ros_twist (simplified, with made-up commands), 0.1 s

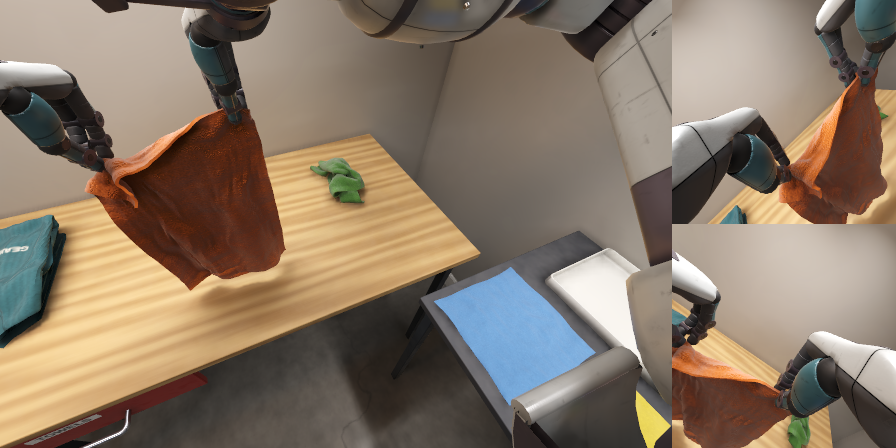R 595 -17 1299, 17 3 -99, 98 12 17, 0, tips 21 47 154, 31 63 155, 5 61 153. L 593 184 1259, 17 -6 -98, -95 27 -17, 0, tips 19 -50 153, 25 -70 154, 5 -54 151. Base. Head -20 49. Camera 154 -26 1498, 62 -23 -75, -34 -94 0

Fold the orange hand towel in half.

right_twist: {linear: {x: -0.125, y: 0.009, z: -0.027}, angular: {x: -0.01, y: 0.23, z: -0.06}}
right_gripper: {position: 0.001}
right_thumb: {thumb_x: 0.000, thumb_y: 0.000, thumb_z: 0.000}
right_index: {index_x: 0.000, index_y: 0.000, index_z: 0.000}
right_middle: {middle_x: 0.000, middle_y: 0.000, middle_z: 0.000}
left_twist: {linear: {x: -0.126, y: 0.011, z: -0.077}, angular: {x: 0.00, y: 0.28, z: 0.10}}
left_gripper: {position: 0.000}
left_thumb: {thumb_x: 0.000, thumb_y: 0.000, thumb_z: 0.000}
left_index: {index_x: 0.000, index_y: 0.000, index_z: 0.000}
left_middle: {middle_x: 0.000, middle_y: 0.000, middle_z: 0.000}
cmd_vel: {linear: {x: 0.000, y: 0.000}, angular: {z: 0.00}}
head: {pan: 0.00, tilt: 0.00}
